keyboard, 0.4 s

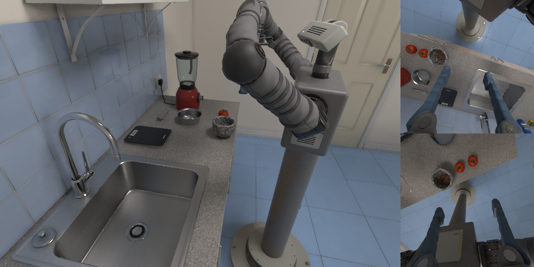R 267 292 1145, 0 100 0, 44 0 90, 124. L 172 294 854, 0 100 3, -6 3 -100, 88. Camera 1563, 1 52 85, 100 -1 0

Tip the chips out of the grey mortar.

R> d14 r17 w32 e7 L> d7 f75 w69 i5 q19 j1 x18
